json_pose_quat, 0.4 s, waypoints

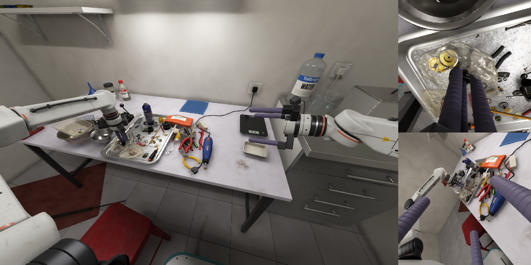R 562 -85 1027, 25 94 -25, 95 -29 -13, 116. L 575 563 785, 0 0 -100, 100 3 0, 16. Camera 137 20 1313, 74 17 -65, 23 -97 0
{"right": {"position": [0.562, -0.085, 1.027], "rotation": [0.406, -0.657, -0.438, -0.460], "gripper": 0.116}, "left": {"position": [0.575, 0.563, 0.785], "rotation": [0.002, 0.696, 0.718, -0.001], "gripper": 0.016}}

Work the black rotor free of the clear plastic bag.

{"right": {"position": [0.562, -0.086, 1.027], "rotation": [0.406, -0.657, -0.438, -0.461]}, "left": {"position": [0.574, 0.563, 0.777]}}
